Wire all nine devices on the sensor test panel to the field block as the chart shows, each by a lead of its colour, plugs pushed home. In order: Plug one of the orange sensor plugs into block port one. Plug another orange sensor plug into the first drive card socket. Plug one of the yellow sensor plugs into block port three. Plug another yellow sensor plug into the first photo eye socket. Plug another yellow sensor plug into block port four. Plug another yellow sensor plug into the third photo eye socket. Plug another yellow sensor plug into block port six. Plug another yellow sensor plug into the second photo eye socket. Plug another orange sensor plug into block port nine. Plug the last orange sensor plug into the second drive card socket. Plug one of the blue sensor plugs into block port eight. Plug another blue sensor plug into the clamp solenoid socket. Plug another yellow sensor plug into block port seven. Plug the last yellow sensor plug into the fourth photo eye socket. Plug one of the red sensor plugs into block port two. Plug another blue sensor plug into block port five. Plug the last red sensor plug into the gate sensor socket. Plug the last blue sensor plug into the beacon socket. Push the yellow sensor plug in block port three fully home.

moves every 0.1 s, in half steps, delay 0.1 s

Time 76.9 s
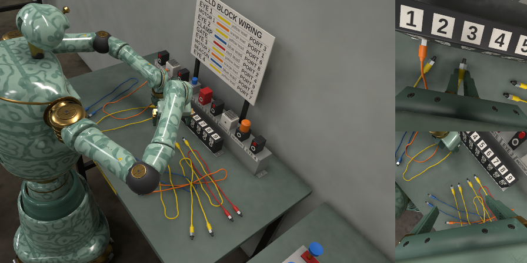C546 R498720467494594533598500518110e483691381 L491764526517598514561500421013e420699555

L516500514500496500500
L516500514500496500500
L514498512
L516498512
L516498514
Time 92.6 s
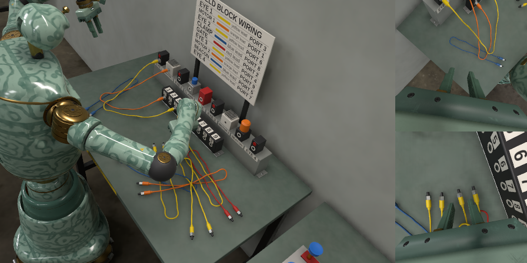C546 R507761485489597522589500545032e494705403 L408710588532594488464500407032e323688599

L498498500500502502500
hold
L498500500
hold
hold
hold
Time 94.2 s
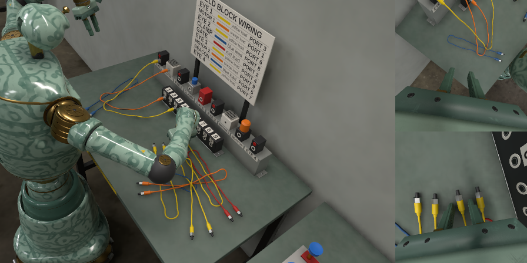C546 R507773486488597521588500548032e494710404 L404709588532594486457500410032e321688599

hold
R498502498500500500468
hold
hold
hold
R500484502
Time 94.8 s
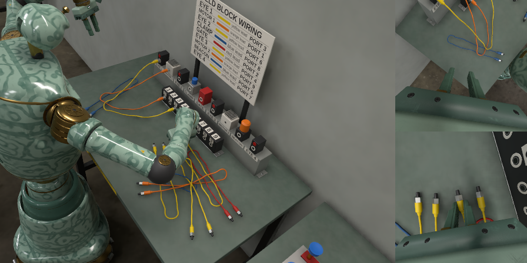C546 R506773485488597521588500548013e494710404 L404709588532594485457500410032e321688599

R500452502500502500500
R494420510500514500500
R484400526500536500500
R476410542500556500500
R470442554498574502500
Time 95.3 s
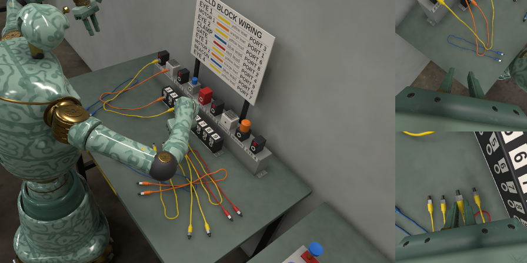C546 R505758488492597522593500537013e495704404 L404709588531594486457500410032e321688599

R466468560498584502500
R464478564500588500500
R464482564502588500500e514466574
R466488564500588500500
R476512562500580500500
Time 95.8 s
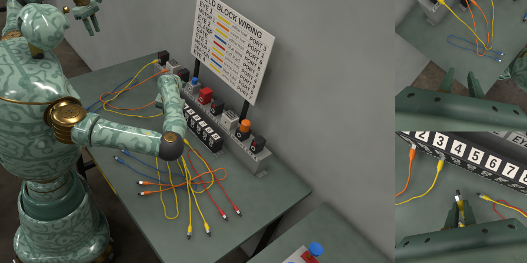C546 R496748504508597521593500463013e499696419 L404709588531594486457500410032e321688599

R490552564500570500500
R506572552502550500500
R514570532502524500500
R514552512502508500500
R508532504
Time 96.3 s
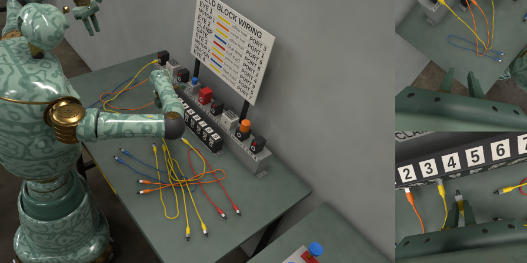C546 R495760518518598513562499421013e499698439 L404709589531594485457500410032e321688599

R504516502
hold
hold
hold
hold
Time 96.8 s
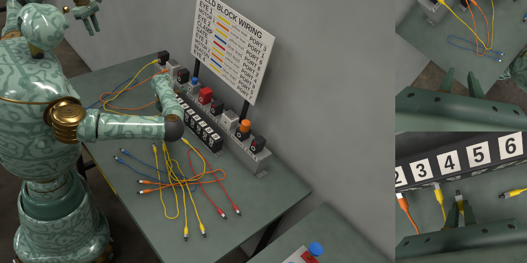C546 R496765519518597514561500421013e499701440 L404709589532594485457500410032e321688599

hold
hold
hold
R510500504
R522500512
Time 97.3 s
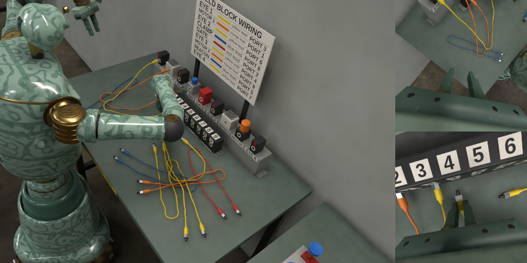C546 R496765519518597514561500421013e499701440 L404709589531594485457500410032e321688599

R522500514
R516498512500498500500
R516498512
R516498512
R512498508
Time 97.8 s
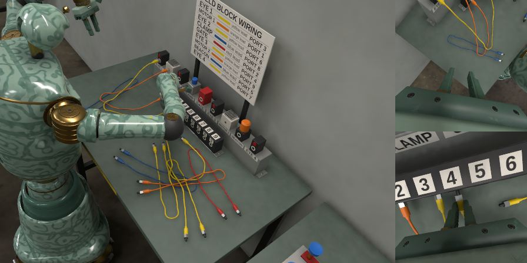C546 R501765522517598513562500421013e498701442 L404709589532594486457500410032e321688599

hold
hold
hold
hold
hold
R512500508502502498500
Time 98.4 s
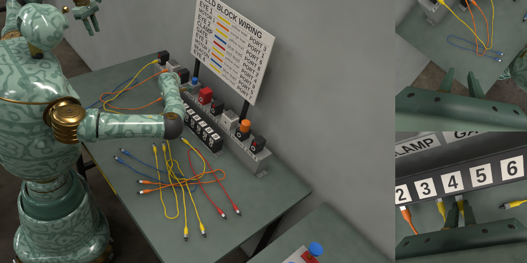C546 R502765523517598513562500421013e498702443 L404709588532594486457500410032e321688599

R520500514
hold
hold
R508500504
R504500500
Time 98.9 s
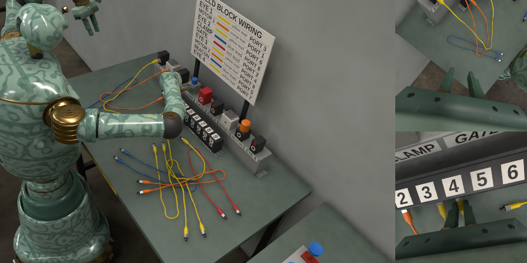C546 R503765524516598513561500421013e498702444 L404709588532594486457501410032e321688599

R502500500
hold
hold
R502500502500500500519
hold
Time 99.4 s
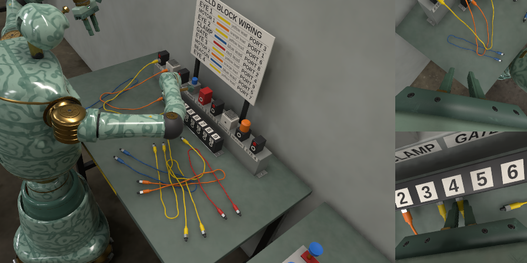C546 R503765524517598513561500421013e498702444 L404709588532594486457500410032e321688599

hold
hold
R492482494
R482454486
R480428470500486498500
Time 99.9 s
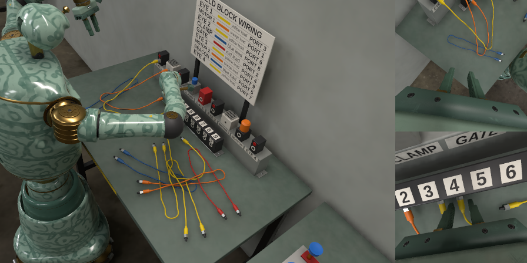C546 R502764524517598513561500421032e498701444 L404709589531594485457500410032e321688599

R486416448500460498500
R504432432500436500500
R526466426500416500500
R540498426500408500500
R546508428500406500500
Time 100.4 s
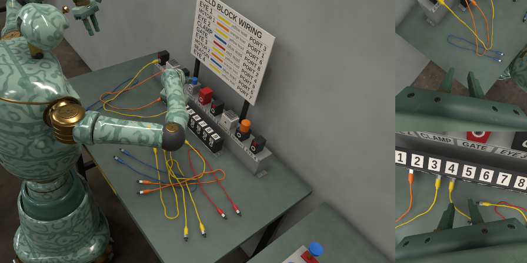C546 R503748508509597522593500462032e500696426 L404709588532594485457500410032e321688599

R546514428500406500500
R544524428500404500500
R536542440500420500500
R524564460500446500500
R514558478500470498500
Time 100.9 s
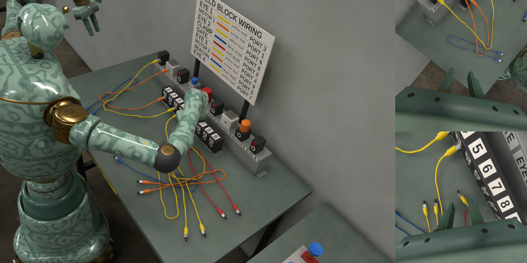C546 R515756491490597522592500540032e497703410 L404709588532594485457500410032e321688599

R504530492
hold
hold
R500498500
hold
hold
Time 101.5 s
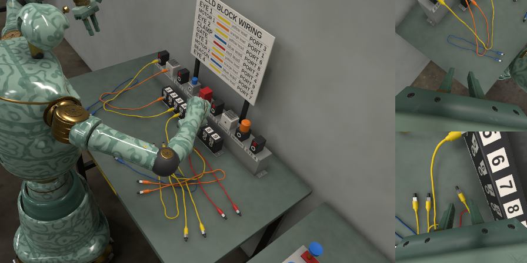C546 R516762489489597522588499547032e496707409 L404709589532594485457500410032e321688599

hold
hold
R500498500
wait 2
R498498500
hold
R498500500498498500500
R498504504494486500500
R498510510492474498500
R496520512490468494500
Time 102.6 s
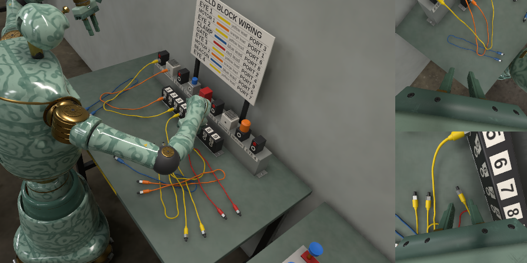C546 R516762490488597519586500551032e496707411 L404709588532594486457500410032e321688599

R496528510492470494500
R496532508494478494500
R498532504496486496500
R498528502
R498524500
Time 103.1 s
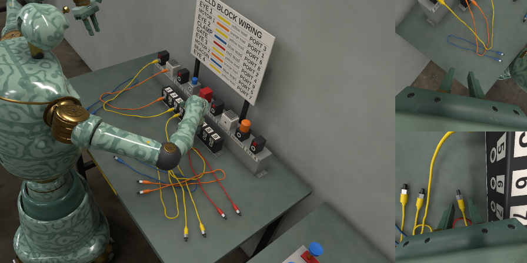C546 R515770492489599510572501570032e497710418 L404709589531594486457500410032e321688599

R500516498
R500510498
hold
hold
hold
R500502500500500500468
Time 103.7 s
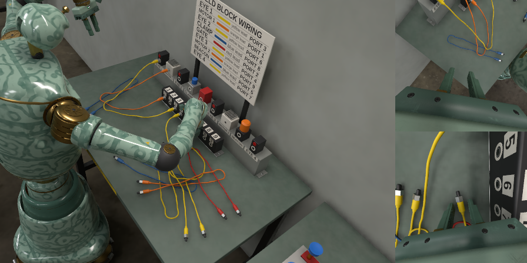C546 R515773492490599510572500570032e497712418 L404709588532594485457500410032e321688599

hold
hold
hold
R498484498
R498452498
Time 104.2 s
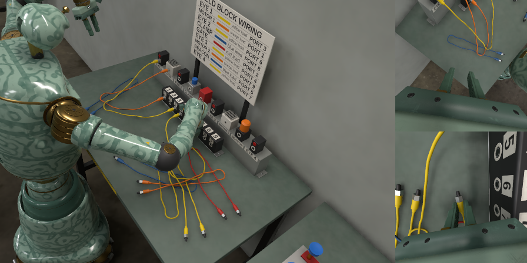C546 R515773493490599510572500570013e497712418 L404709589532594485457500410032e321688599

R500416502500504500500
R500390502500514500500
R500394502500536500500
R502420502500562500500
R502448504500580502500
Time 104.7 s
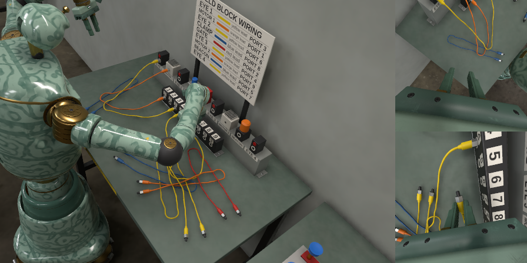C546 R515752493492599512580499560013e498702416 L404709589532594485457500410032e321688599

R502468504500586502500
R504480504500588500500
R504484504500586500500
R504482504500586500500
R504482504500584500500
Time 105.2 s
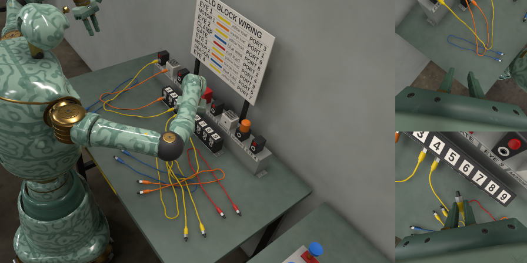C546 R516743494502599514599500486013e498694415 L404709589531594485457500410032e321688599

R518488514500584500500e502468522
R540494530500580500500e506474550
R554502542500560500500
R560510546500532500500
R548510534500512500500
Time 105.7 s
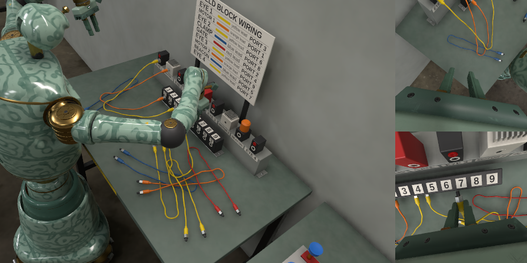C546 R524741500510599509566500424013e499688424 L404709589531594486457500410032e321688599

R522504516
hold
hold
hold
hold
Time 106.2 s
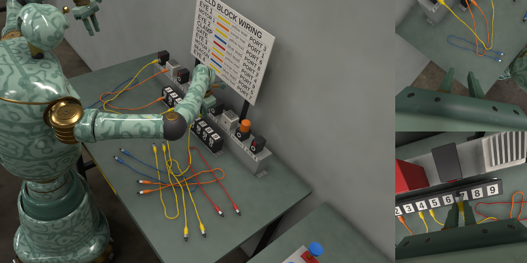C546 R530742504511599508561500421013e499689431 L404709588532594486457500410032e321688599

R508500506
R516500512
R518500514
R516500512
R516498512
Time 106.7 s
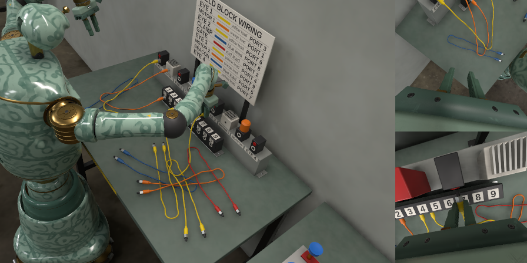C546 R533743507510599508561500421013e499690434 L404709589531594485457500410032e321688599

R516498512
R510498508
R506500504
hold
hold
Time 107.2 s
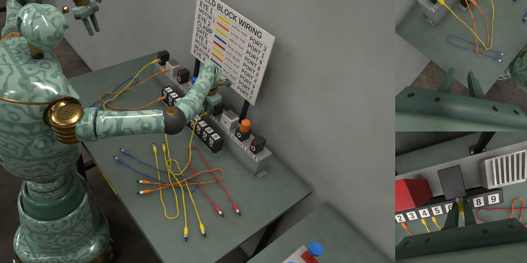C546 R535743509510599508561500421013e499690438 L404709588532594486457500410032e321688599

R512500508
R518500514
R518500514
R510500508502500496500
R506500504
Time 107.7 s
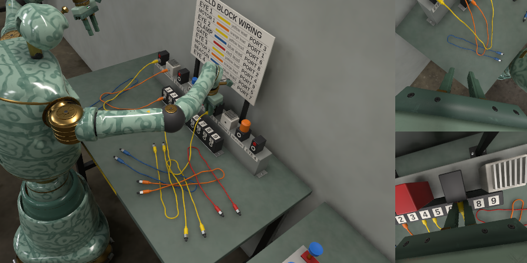C546 R537743510509599507562500421013e499690441 L404709588532594486457501410032e321688599

R502500500
R500500500
hold
hold
R500500502500500500519
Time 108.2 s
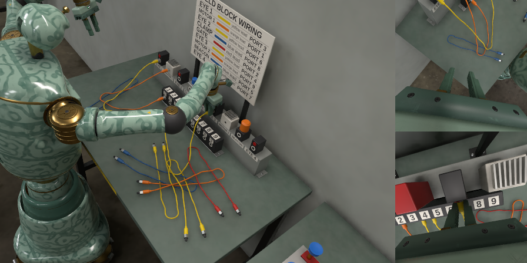C546 R537743510511599508562500421013e499690439 L404709588532594485457500410032e321688599

hold
hold
hold
R496496496
R478488484502498500500
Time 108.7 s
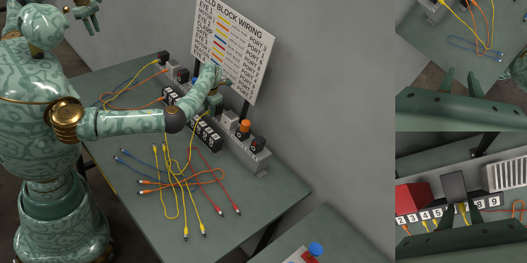C546 R537743510511599508562500421032e499690440 L404709589531594485457500410032e321688599

R456478468502496500500
R432474450502484500500
R412480438502468498500
R406502436504444498500
R408522440504426498500
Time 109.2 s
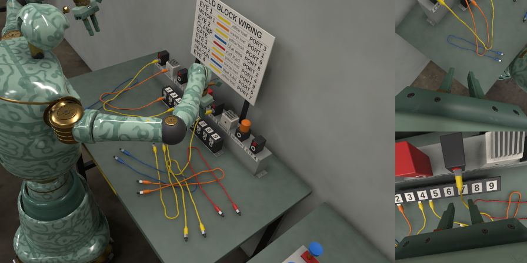C546 R523738500511599511571500429032e499688423 L404709589532594485457500410032e321688599

R410536444504418498500
R414542446506416498500
R418556448506416500500
R426568454506422502500
R448572468504446502500
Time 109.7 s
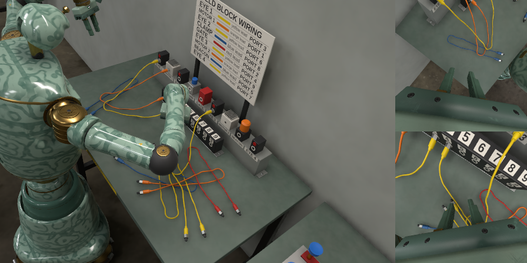C546 R500748485502598522600499495032e494697400 L404709588532594485457500410032e321688599

R472566482502472502500
R488542492
R496514496500498500500
hold
R500498500
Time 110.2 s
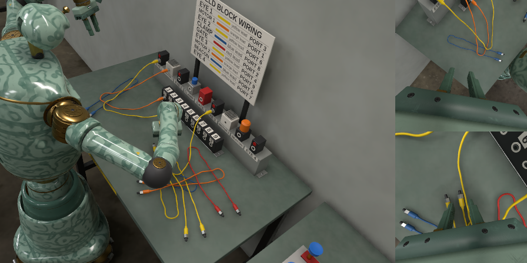C546 R493762480495597524598500521032e491703395 L404709589531594485457500410032e321688599

hold
hold
R498514500500502500488
R498526498500504500500
R498532498500506500500
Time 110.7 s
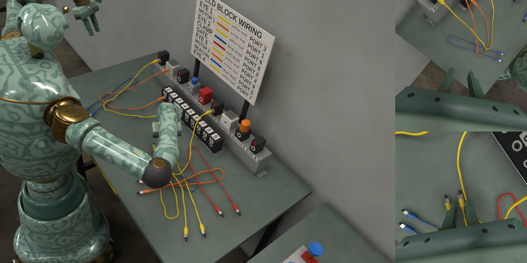C546 R493763480495597524598500520020e491703395 L404709589532594485457500410032e321688599

R498530498
R498526498e500502500
R500520498
R500514500
R498508500
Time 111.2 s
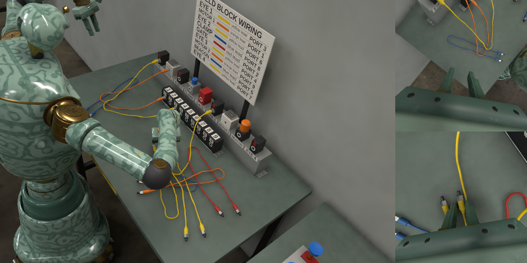C546 R493771480495597524598500518020e491705395 L404709589532594485457500410032e321688599

R496502498
R490500496
R488500496
R488500498
R492506500
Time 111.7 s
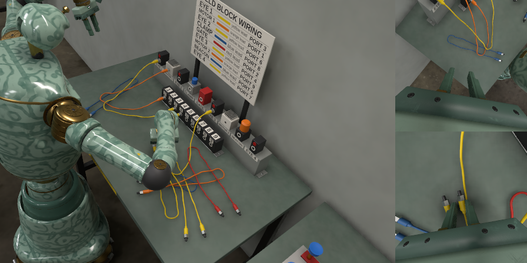C546 R491771480496597524598500518020e491705395 L404709589531594485457500410032e321688599

R496512500
R498512498
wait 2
R498508500
R498504500500500502480
hold
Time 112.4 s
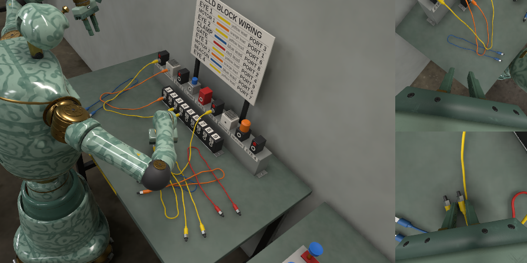C546 R490772480497597524598499518020e491706395 L404709588532594485457500410032e321688599

hold
hold
hold
hold
R498472500498502502500
R500436504498508504500
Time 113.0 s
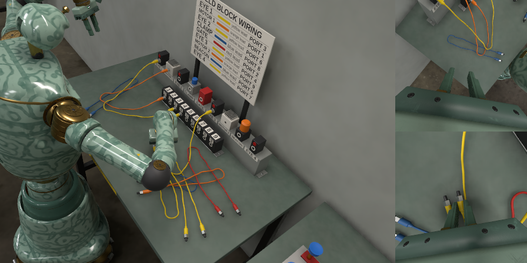C546 R490771480496597524598500517013e490705394 L404709588532594485457500410032e321688599

R512408516500526502500
R522402528500548500500
R532424540498568500500
R538454546498580500500
R542476550498586500500
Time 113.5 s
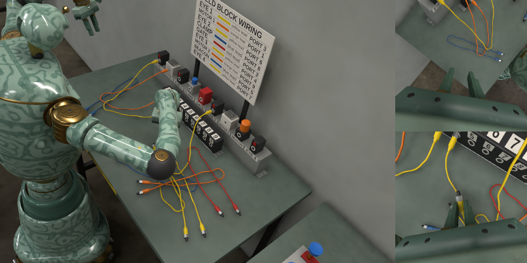C546 R496750486505597523597501477013e493698399 L404709588532594486457500410032e321688599

R542490552498586500500e522476572
R548526552498576500500
R550562550500558500500
R538574536500534500500
R524562520
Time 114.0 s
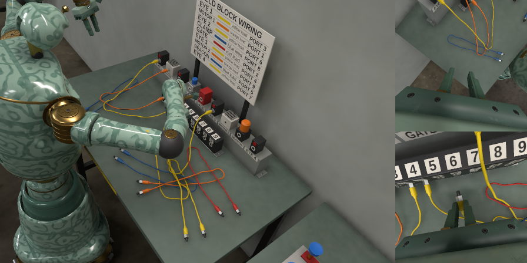C546 R508757500516598513563500422013e499696418 L404709589531594485457500410032e321687599

R512540506502502498500
R506522502
R502508502
R500504500
hold
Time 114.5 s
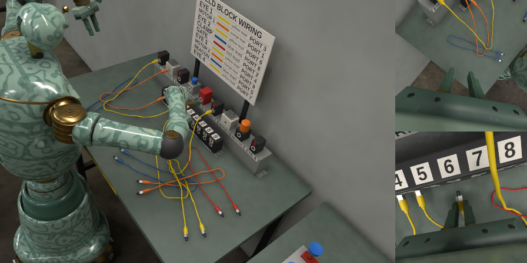C546 R510765502517598513561500421013e499701422 L404709589532594486457500410032e321687599

hold
hold
R508498506
R518498512
R514498512500498498500
R506500506
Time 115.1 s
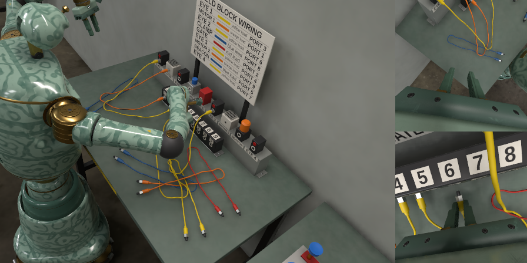C546 R512765503517598513561500421013e499702423 L404709589532594486457500410032e321687599

R502500500502500498500
hold
R500498500
hold
hold
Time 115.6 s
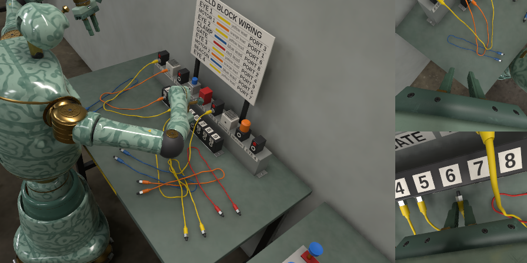C546 R513765504518597514561500421013e499702424 L404709589531594485457500410032e321687599

hold
R502496504500500502500
R506496508
R514496512
R518498512
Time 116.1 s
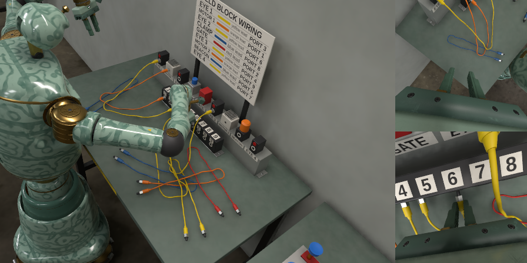C546 R514764505517598514561501421013e499702425 L404709589531594485457500410032e321687599

R516498510500500498500
hold
hold
hold
hold
R500500500
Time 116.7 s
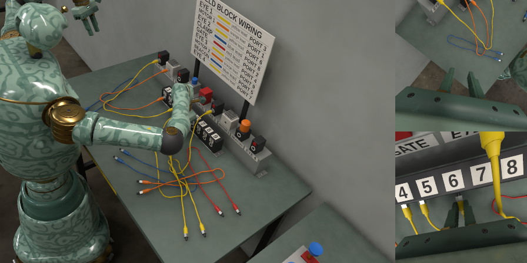C546 R514764505515598512562500421013e499702427 L404709588532594486457501410032e321687599

R488502492
R486502492
hold
hold
hold
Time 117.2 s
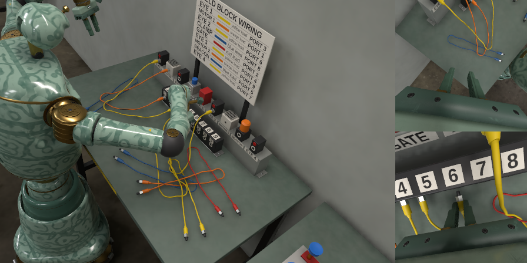C546 R513764505517597514562500421013e499702424 L404709589532594486457500410032e321687599

hold
R498498498
hold
hold
R502498498
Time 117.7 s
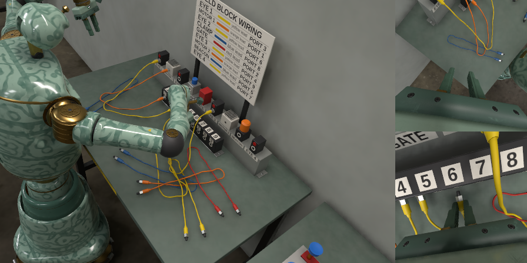C546 R513764504517598514562500421013e499702424 L404709589532594485457500410032e321687599

R504496498
R506496500
R508498504
R512498510
R516498512
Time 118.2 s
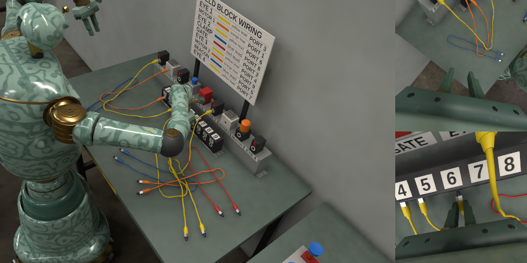C546 R514764505517598514562500421013e499702424 L404709588531594485457500410032e321687599

R512498508
hold
hold
R496500496
R488500490
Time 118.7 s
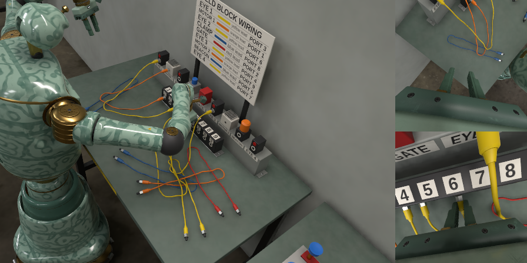C546 R516764506517598513562500421013e499702426 L404709588532594486457500410032e321687599

R486500490
hold
hold
hold
hold
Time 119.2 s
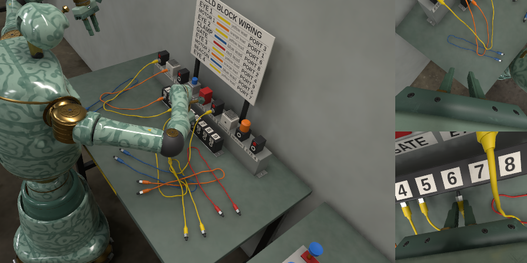C546 R514764505517598514562500421013e499702425 L404709589531594485457500410032e321687599

hold
hold
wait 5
R498498498
R496496496
R500496500
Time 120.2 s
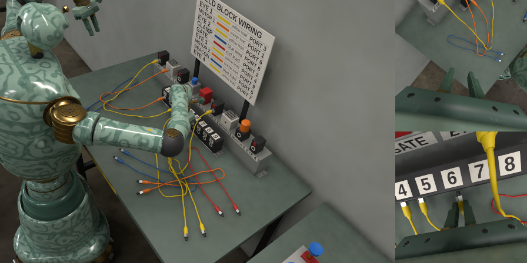C546 R514764504517598514562500421013e499702424 L404709589531594485457500410032e321687599

R504498504
R512498510
R516498512
R512498510
R508498506
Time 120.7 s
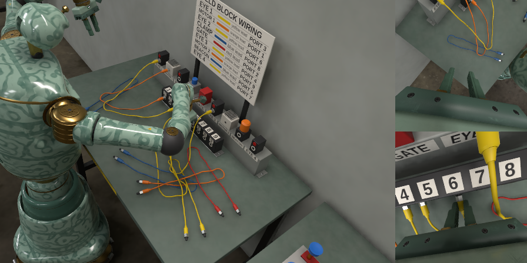C546 R516764506516598513562500421013e499702426 L404709588532594486457500410032e321687599

hold
hold
R514498510498500502500
R518496514496500506500
R518500514504502494500
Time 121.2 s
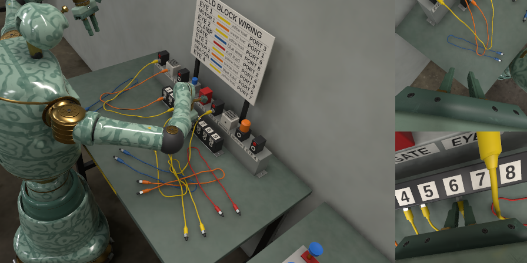C546 R516763506514598511562500421013e499702428 L404709588532594486457501410032e321687599

R514504512514502482500
R508502506510500488500
R502496502500500502500
R500496502
hold
